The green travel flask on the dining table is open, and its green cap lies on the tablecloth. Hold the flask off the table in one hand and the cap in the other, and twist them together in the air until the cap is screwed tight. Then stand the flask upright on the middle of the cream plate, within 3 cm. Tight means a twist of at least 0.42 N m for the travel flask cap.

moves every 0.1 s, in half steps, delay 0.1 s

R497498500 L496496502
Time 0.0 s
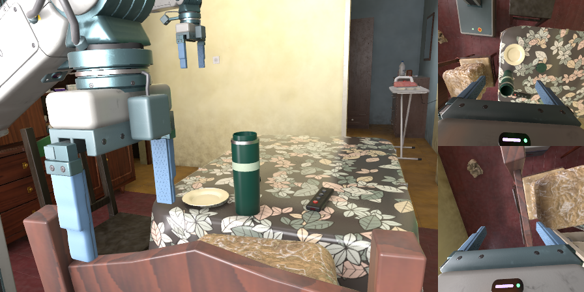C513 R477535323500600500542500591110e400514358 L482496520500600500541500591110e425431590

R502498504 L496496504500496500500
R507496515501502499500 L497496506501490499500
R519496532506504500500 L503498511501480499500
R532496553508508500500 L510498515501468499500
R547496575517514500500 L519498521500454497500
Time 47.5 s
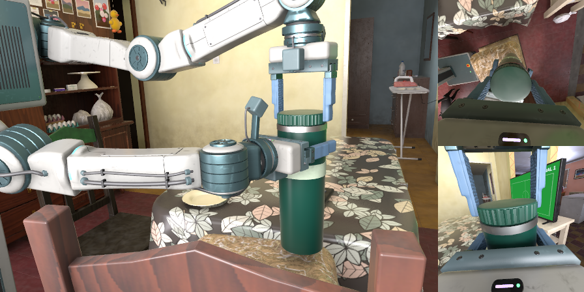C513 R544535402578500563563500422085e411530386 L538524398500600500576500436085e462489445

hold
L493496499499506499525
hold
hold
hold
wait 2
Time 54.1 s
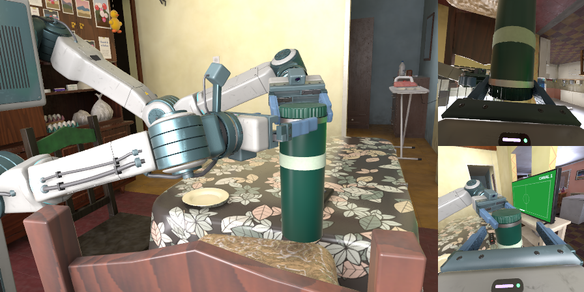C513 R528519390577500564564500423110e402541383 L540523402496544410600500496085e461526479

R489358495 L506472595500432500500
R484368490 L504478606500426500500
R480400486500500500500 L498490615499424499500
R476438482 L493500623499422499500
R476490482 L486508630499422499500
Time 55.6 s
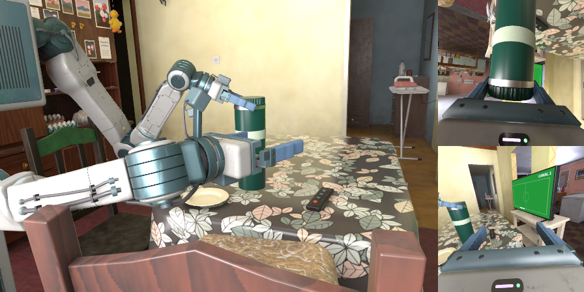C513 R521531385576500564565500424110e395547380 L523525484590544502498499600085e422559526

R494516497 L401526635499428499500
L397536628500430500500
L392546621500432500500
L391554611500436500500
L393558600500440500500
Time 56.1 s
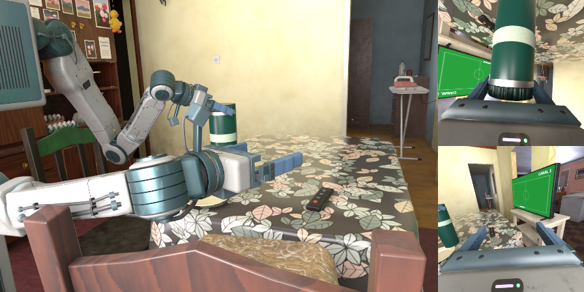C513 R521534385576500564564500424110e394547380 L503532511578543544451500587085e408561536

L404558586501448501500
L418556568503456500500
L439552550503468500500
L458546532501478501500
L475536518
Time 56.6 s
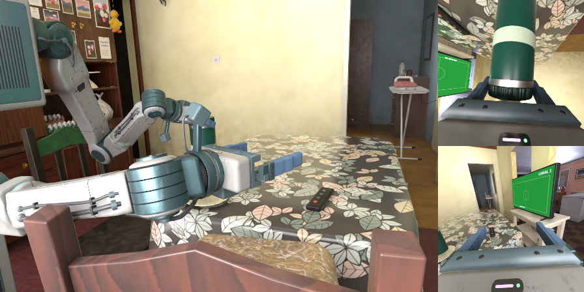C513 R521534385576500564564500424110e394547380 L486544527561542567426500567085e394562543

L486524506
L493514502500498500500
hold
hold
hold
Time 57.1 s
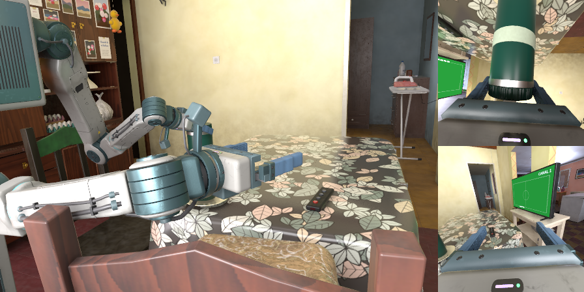C513 R521534385577500564564500423110e394547380 L484549529558543569423500564085e389562544

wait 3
R499498499 L498496496
L500496494
hold
R497498497
hold
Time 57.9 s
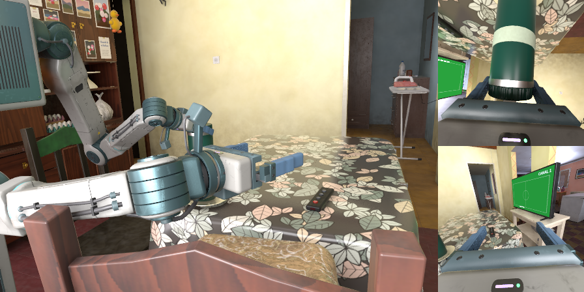C513 R521535385577500564564500423110e395547380 L484549528558543570423500564085e389563543

L496494499
hold
L496496499
L496500499
L496506499
L496508499
L496510499
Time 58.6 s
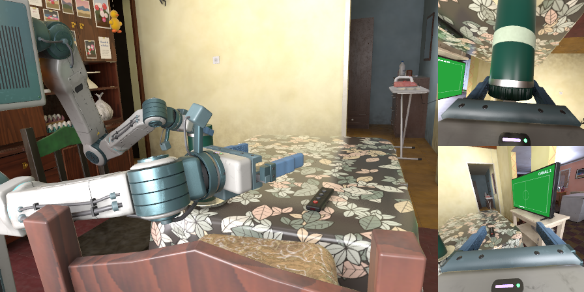C513 R521535385577500564564500423110e395547380 L484550528558543569423500564085e389563542

L496510499
L496510499
L496494499
hold
hold
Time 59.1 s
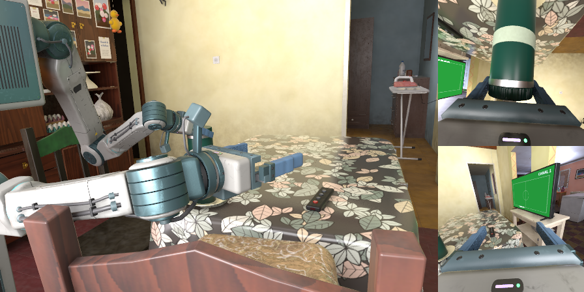C513 R521535384577500564564500423110e395547379 L484552528558542570423500564085e387563542

hold
hold
hold
L496496499501500499525
hold
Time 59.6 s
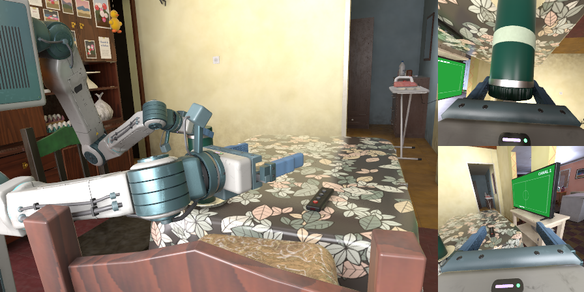C513 R521535385577500564564500423110e395547380 L484552528558543569423500564085e388563542

hold
L499496499
hold
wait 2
L494496494
L490492490
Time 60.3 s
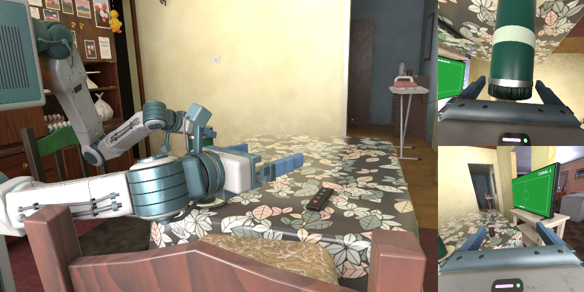C513 R521535385577500564564500423110e395547379 L484552528558542570423500564110e388563542

L480484478
L470476468
L466470454
L466468443
L480470431
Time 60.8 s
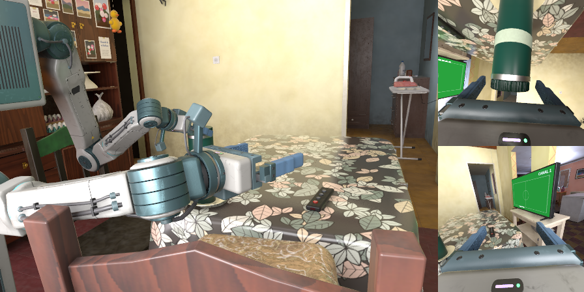C513 R521535385577500564564500423110e395547379 L481549523558543570423500564110e384567533

L497474422
L515480420
L528486422
L530492434
L524494451
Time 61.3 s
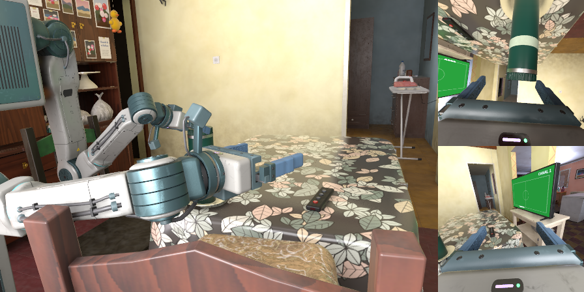C513 R521535384577500564564500423110e395547380 L481544508558543570423500564110e382572502

L515496473
hold
hold
hold
L499498499
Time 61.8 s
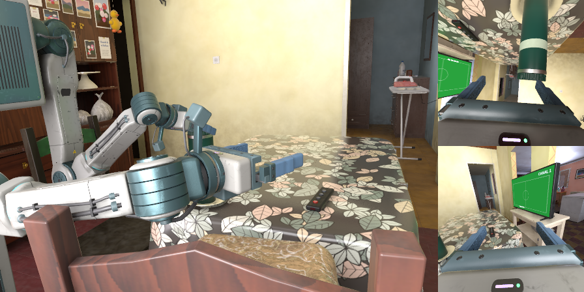C513 R521535384577500564564500423110e395547380 L484544502558542570423500564110e384572492

hold
hold
hold
hold
hold
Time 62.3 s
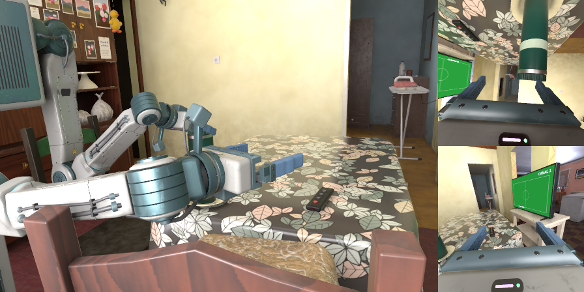C513 R521535384577500564564500423110e395547380 L484544501558542570423500564110e384572491

hold
hold
hold
hold
hold
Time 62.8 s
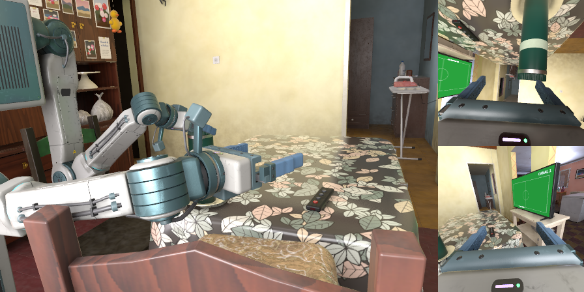C513 R521535384577500564564500423110e395547380 L484544501558542570423500564110e384572491

done
